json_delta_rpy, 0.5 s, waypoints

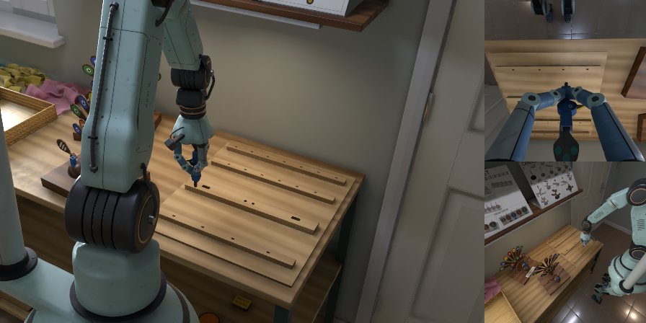R 364 89 211, -1 -2 -100, 50 86 -2, 2, tips 0 -7 145, 5 2 145, -13 8 146. Base. Camera -489 -472 919, 74 38 -56, 47 -88 3

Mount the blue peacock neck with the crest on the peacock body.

{"arm": {"position": {"x": -14.4, "y": 187.3, "z": 23.0}, "rotation": {"roll": 0.3, "pitch": -1.7, "yaw": -3.5}, "grip": 0.09, "thumb": {"thumb_x": 0.0, "thumb_y": 16.6, "thumb_z": -10.6}, "index": {"index_x": -22.9, "index_y": -12.0, "index_z": -17.9}, "middle": {"middle_x": 23.8, "middle_y": -14.8, "middle_z": -16.9}}, "base": {"forward": 0.0, "left": 0.3, "turn_left": 0.0}}
